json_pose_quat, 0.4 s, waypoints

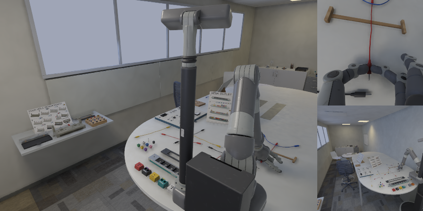R 600 39 25, 58 -10 -81, -1 -99 11, 4, tips 0 -16 159, 30 94 177, 0 11 161, -30 102 174. Base. Camera -583 -225 798, 66 67 -35, 70 -71 -2
{"arm": {"position": [0.600, 0.039, 0.025], "rotation": [0.055, 0.952, 0.014, 0.301], "gripper": 0.004, "thumb": [0.000, -0.016, 0.159], "index": [0.030, 0.094, 0.177], "middle": [0.000, 0.011, 0.161], "ring": [-0.030, 0.102, 0.174]}, "base": [0.000, 0.000, 0.000]}

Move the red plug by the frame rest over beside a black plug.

{"arm": {"position": [0.598, 0.039, 0.018], "rotation": [0.093, 0.949, 0.027, 0.301], "gripper": 0.000, "thumb": [0.000, -0.009, 0.155], "index": [0.030, 0.095, 0.176], "middle": [0.000, -0.002, 0.153], "ring": [-0.030, 0.108, 0.170]}}
